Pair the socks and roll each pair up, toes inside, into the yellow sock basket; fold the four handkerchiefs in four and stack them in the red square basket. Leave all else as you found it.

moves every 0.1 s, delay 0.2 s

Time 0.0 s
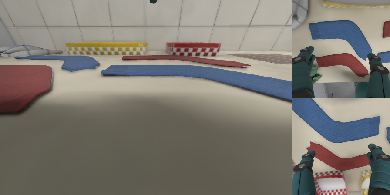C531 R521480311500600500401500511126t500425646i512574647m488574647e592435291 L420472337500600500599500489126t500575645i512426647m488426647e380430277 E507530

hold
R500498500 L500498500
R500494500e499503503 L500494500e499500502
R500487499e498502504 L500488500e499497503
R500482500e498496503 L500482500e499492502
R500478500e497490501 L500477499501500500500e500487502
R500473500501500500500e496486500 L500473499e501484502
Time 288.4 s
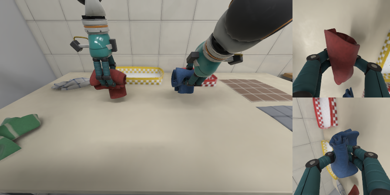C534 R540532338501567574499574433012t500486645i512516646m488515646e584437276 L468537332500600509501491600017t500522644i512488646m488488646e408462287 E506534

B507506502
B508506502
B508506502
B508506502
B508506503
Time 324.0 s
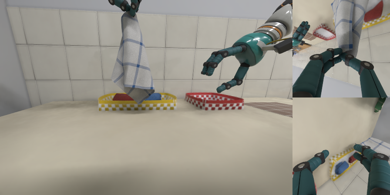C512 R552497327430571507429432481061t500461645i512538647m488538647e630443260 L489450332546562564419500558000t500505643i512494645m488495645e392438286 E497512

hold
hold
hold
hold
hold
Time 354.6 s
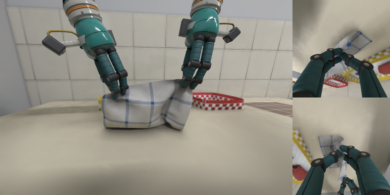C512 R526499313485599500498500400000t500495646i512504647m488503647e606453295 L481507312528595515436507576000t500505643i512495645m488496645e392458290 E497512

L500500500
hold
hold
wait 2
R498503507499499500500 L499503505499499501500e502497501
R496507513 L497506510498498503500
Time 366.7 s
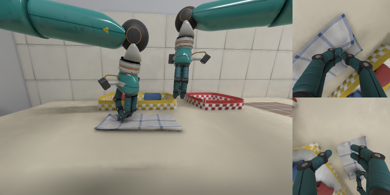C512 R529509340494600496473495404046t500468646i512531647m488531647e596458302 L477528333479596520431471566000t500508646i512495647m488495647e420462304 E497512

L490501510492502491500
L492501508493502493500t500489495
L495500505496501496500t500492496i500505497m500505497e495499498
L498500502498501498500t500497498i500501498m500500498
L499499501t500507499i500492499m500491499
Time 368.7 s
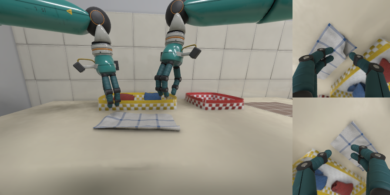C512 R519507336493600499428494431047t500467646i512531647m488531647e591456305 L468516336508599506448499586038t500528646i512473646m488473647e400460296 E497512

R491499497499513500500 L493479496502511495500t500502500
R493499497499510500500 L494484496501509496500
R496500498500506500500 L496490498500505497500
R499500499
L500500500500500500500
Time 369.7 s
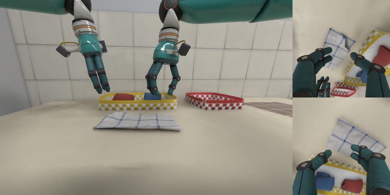C512 R514507334493600500412494453047t500467646i512531647m488531647e587456306 L463505333519598507467500594044t500531646i512470646m488470647e391456289 E497512

R477511499500516497500 L478493488t500502500i500498500m500498500
R478512498500517498500 L476493486500500499500
R479511499500517498500t500501500 L476491486500500499500
R480512499500516498500 L477492487500500499500
R482512499500515498500 L478492488500500499500t500501500i500499500m500499500
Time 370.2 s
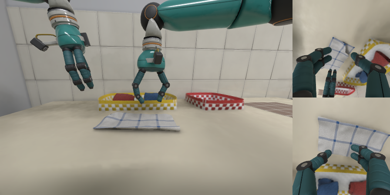C512 R502513333498600500402498481047t500467646i512531647m488531647e576457310 L453501327521598507466500594047t500533646i512468646m488468647e382454281 E497512

R486514499500511499500 L480493489500500499500e486491478
R489515500500506500500 L484495491500500499500t500501500m500499500
R492515500500504500500 L492497495
R494515499500504500500
R495516499500504500500 L500500500
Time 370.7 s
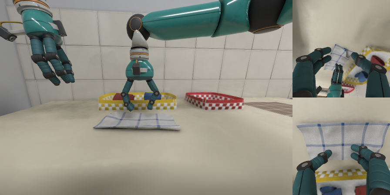C512 R494520333500600500400500501046t500468646i512531647m488531647e566460312 L443497321522597508466500594049t500534646i512468646m488468647e374450270 E497512

R495515500500503500500e496505500
R497509500
R499503500500501501500
hold
hold
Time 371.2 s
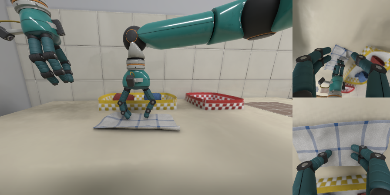C512 R492527333500600500400500507046t500468646i512531647m488531647e563464312 L443497321522597507467501594049t500534646i512468646m488467647e374450269 E497512

hold
R500502500
R500504500
R500505500
R500505500
R500505500
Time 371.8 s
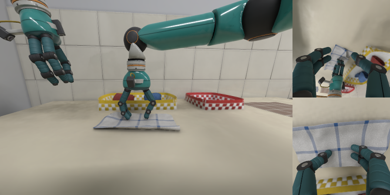C512 R492528333500600500400500507046t500468646i512531647m488531647e563464312 L443497321522597507466501594049t500534646i512468646m488467647e374450269 E497512

R500505500
R500500500i500500499
hold
hold
hold
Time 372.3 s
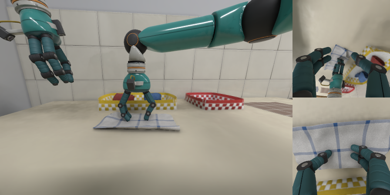C512 R492529333499600500400499507046t500468646i512531646m488531647e563465312 L443497321522597507467501594049t500534646i512468646m488467647e374450269 E497512

Ri500500501
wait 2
R500501500m500499500
R500502500
R500504500
Rt500504500i500495500m500495500
R501504500500500499500t500505499i500497499m500497499
R501503500t500511498i500492499m500492499
Rt500516495i500488497m500488497
Rt500514496i500488498m500489498
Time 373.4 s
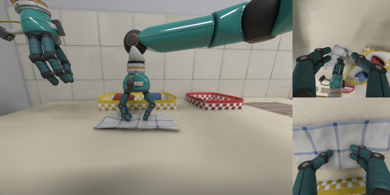C512 R492529333499600500400499507039t500472645i512528646m488528646e563465312 L443497321522597507466501594049t500534646i512468646m488467647e374450269 E497512

Rt500511497i500490498m500490498
R500502500t500507499i500492499m500492499
R500502500
R500502500t500500501i500498501m500498501
R501502500t500498502i500501502m500501502
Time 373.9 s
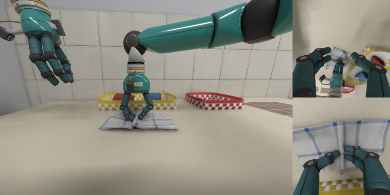C512 R492530333500600500400500507008t500489641i512514643m488514643e563466312 L443497321522597507466501594049t500534646i512468646m488467647e374450269 E497512

R501503500t500496503i500502502m500502502
Rm500503502
hold
R501503500i500502502
Rt500499501i500501501m500501501
R500503500t500504499i500497500m500497500
Rt500509496i500493498m500493498
Rt500510496i500493498m500493498
R501502500t500508497i500493498m500494498
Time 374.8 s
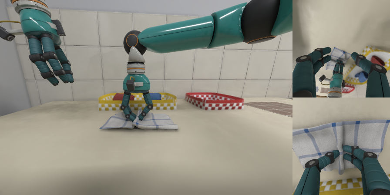C512 R492530333500600500400500507006t500488643i512512644m488512644e563466312 L443497321522597507467501594049t500534646i512468646m488467647e374450269 E497512

Rm500495499
Rt500506498
R500503500i500494498m500494498
Rm500493498
Rt500507498
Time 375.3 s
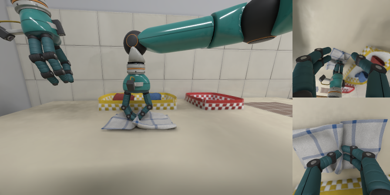C512 R492530333500600500400500507000t500493642i512509644m488509644e563466312 L443497321522597507467501594049t500534646i512468646m488467647e374450269 E497512

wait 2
Ri500493498
R500499500t500507497
R501493499500499500500
R501487499500498500500t500508497i500492497m500492497
R501479498500497500500
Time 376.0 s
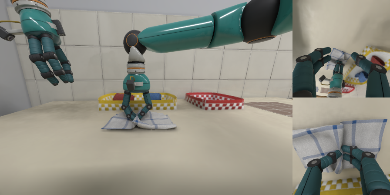C512 R492529333500600500400500507000t500493642i512509645m488509645e563465312 L443497321522597507466501594049t500534646i512468646m488467647e374450269 E497512

R501474498500496500500m500492497
R502470499500496500500
R502468499500496500500t500509496i500491497m500491497
R502467498499495500500
R502466498499495500500e500480498
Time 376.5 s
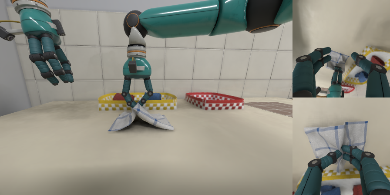C512 R493516332500600500400500500000t500493643i512509645m488509645e564460312 L443497321522597507467501594049t500534646i512468646m488467647e374450269 E497512

R502467498500496500500
R502468498500496499500i500491496m500491496
R501470498500496499500
R501472499500496500500
R502477499500497500500
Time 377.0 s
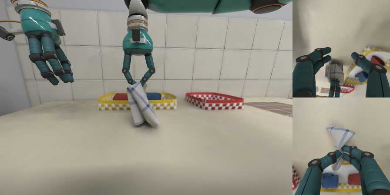C512 R494499331500600500400500492000t500493643i512509646m488509646e565450311 L443497321522597507467501594049t500534646i512468646m488467647e374450269 E497512

R501482499500498500500
R500490499
R500497500500499500500
R500500500
hold
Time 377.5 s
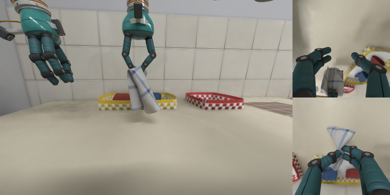C512 R494489330500600500401500488000t500493643i512509646m488509646e565445310 L443497321522597507466501594049t500534646i512468646m488467647e374450269 E497512

hold
hold
hold
R501499499500496500500 L502500500500501498500
R502497498500491501500 L504501499501502495500
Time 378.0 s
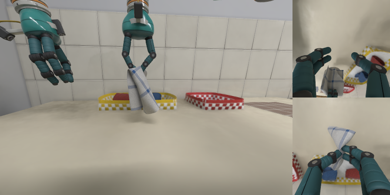C512 R494489330500600500401500487000t500493643i512509646m488509646e565445310 L443497321522597507466501594049t500534646i512468646m488467647e374450269 E497512

R503496497501488502500 L505502498501502493500
R504495495501486502500 L506502498501503492500
R504495495502484502500e510497498 L507501499502503491500
R505495496502484502500e510497498 L507501499502503490500t500499500m500501500
R504495496501486501500e506499499 L508501498502504490500
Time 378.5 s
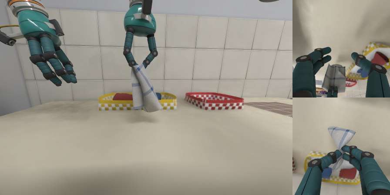C512 R496487329498600501405498468000t500493643i512509646m488509646e567446309 L445498320533594508471502596049t500534646i512468646m488467647e372451267 E497512

R503496497500489501500e506500499 L509502498502504489500
R502497497500490501500 L509503498502504489500
R502497497501490501500 L509503498502505488500t500499500
R503497497501490501500 L509502498502505488500i500501500
R503497498501490501500 L509502498502504488500
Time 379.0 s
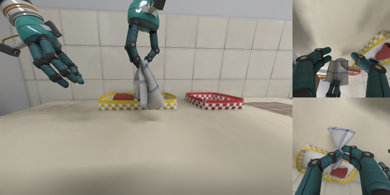C512 R497485327495600503415497447000t500493643i512509646m488509645e571445309 L450498319551586508478504598048t500533646i512468646m488468647e369453262 E497512

R503497497501490501500 L510503498502504488500
R503497497501489501500 L510503498502505488500t500499500
R503496497501489501500 L509503498502504488500m500501500
R503496497501489501500 L509503498501504488500
R502496497501489501500 L509503498501504488500
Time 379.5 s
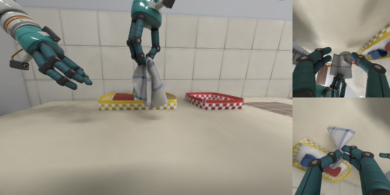C512 R499484325492600504427497431000t500493643i512509646m488509645e574445308 L456499318569572506488504599047t500532646i512468646m488468647e367456259 E497512

R503497497500490501500 L509502498502504489500t500499500
R503497497500490501500 L508502498502504490500t500500499i500501500m500501500
R503497497501489502500 L508503498502504490500t500500499
R502497497501489502500 L508503499501504491500t500501500
R503496497501489501500 L507502499501503492500
